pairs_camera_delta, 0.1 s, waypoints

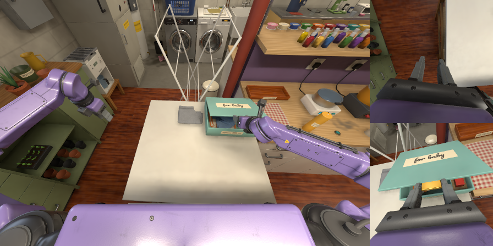R 284 -24 623, 4 -23 97, 100 4 -3, 50. L -374 -29 580, 4 46 89, 95 26 -17, 33. Base. Head 0 55. Camera 687, 0 -57 -82

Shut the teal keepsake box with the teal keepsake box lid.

R: position x=-2 y=+44 z=+35 rotation rx=-0.1 ry=+0.0 rz=+0.0 grip=-6 | L: position x=+0 y=+0 z=+1 rotation rx=+0.2 ry=-0.1 rz=+0.1 | base forward=+0 left=+0 turn_left=+0.0 | head pan=+0.1 tilt=+0.0
